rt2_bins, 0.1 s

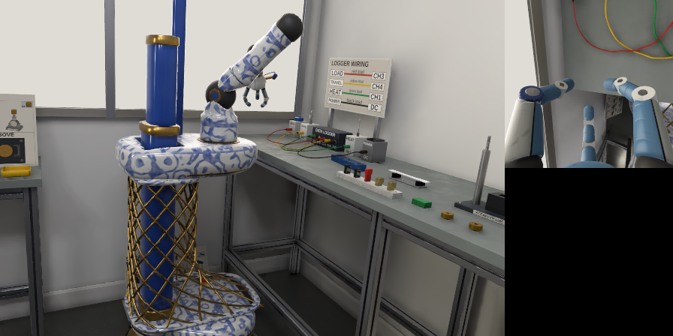R 354 282 1042, 31 45 -84, -47 -69 -55, 52, tips 0 -34 147, 29 17 146, -30 17 147. Base. Camera -535 -1439 1190, 45 86 -23, 89 -44 7

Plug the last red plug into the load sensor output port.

0 115 140 127 123 131 136 162 128 128 128 128 128 128 128 128 128 128 128 128
